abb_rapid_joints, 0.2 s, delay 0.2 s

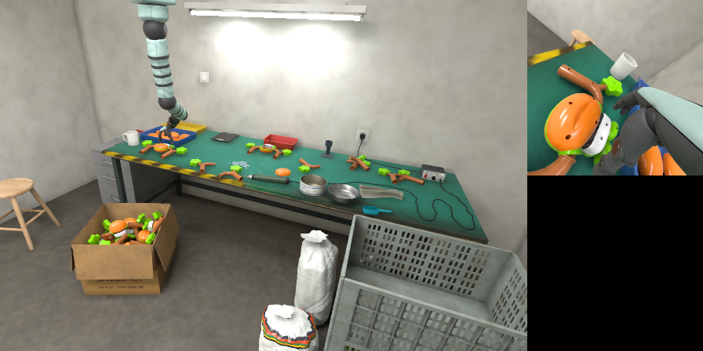R joints 45 4 64 -47 -40 -33, 373 -135 818, 4 -5 -100, 89 45 1, 93, tips 15 -7 124, 25 101 126, 5 101 125, -11 40 66, -27 38 59. Torso joints 501. Base. Camera -1609 592 1544, 69 -58 -44, -63 -78 5
MoveAbsJ [44.8,4.0,63.5,-46.9,-39.9,-33.3], vmax, fine, tool0;
g_MoveTo 93.1;
Set_thumb [15.0,-7.3,124.3];
Set_index [25.5,101.0,125.6];
Set_middle [5.0,100.7,125.3];
Set_ring [-11.3,39.7,66.2];
Set_little [-27.1,37.9,59.5];
Set_torso [500.9];
Set_base [0.0,0.0,0.0];

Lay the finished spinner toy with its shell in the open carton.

MoveAbsJ [43.2,6.5,51.7,-41.0,-32.5,-40.8], vmax, fine, tool0;
g_MoveTo 92.6;
Set_thumb [15.1,-6.6,124.1];
Set_index [25.4,100.8,125.1];
Set_middle [5.0,101.0,125.3];
Set_ring [-11.1,39.2,66.8];
Set_little [-26.9,37.8,59.8];
Set_base [0.1,0.1,0.0];
